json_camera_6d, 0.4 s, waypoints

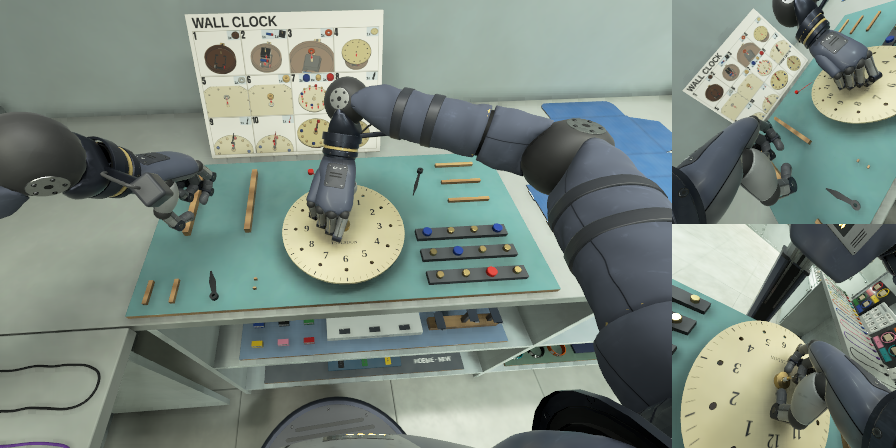R 9 6 580, -1 60 80, -21 78 -59, 14, tips 17 26 107, 18 68 108, 7 44 74, -10 40 66, -21 40 59. L -220 -19 486, 0 60 80, -36 75 -56, 11, tips 17 -29 107, 18 -65 108, 7 -44 74, -10 -41 66, -21 -39 60. Camera 518, 0 -60 -80
{"right": {"position": [0.009, 0.006, 0.580], "rotation": [0.978, 0.172, -0.118, -0.209, 0.782, -0.587], "gripper": 0.014, "thumb": [0.017, 0.026, 0.107], "index": [0.018, 0.068, 0.108], "middle": [0.007, 0.044, 0.074], "ring": [-0.010, 0.040, 0.066], "little": [-0.021, 0.040, 0.059]}, "left": {"position": [-0.220, -0.019, 0.486], "rotation": [0.934, 0.287, -0.214, -0.358, 0.748, -0.558], "gripper": 0.011, "thumb": [0.017, -0.029, 0.107], "index": [0.018, -0.065, 0.108], "middle": [0.007, -0.044, 0.074], "ring": [-0.010, -0.041, 0.066], "little": [-0.021, -0.039, 0.060]}}

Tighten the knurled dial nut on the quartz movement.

{"right": {"position": [0.010, 0.006, 0.581], "rotation": [0.980, 0.161, -0.115, -0.198, 0.786, -0.586], "gripper": 0.014, "thumb": [0.017, 0.026, 0.107], "index": [0.018, 0.067, 0.108], "middle": [0.007, 0.044, 0.073], "ring": [-0.010, 0.040, 0.066], "little": [-0.021, 0.039, 0.059]}, "left": {"position": [-0.219, -0.019, 0.485], "rotation": [0.934, 0.288, -0.214, -0.359, 0.748, -0.558], "gripper": 0.011, "thumb": [0.018, -0.029, 0.107], "index": [0.018, -0.065, 0.108], "middle": [0.007, -0.044, 0.074], "ring": [-0.010, -0.040, 0.066], "little": [-0.021, -0.039, 0.060]}}
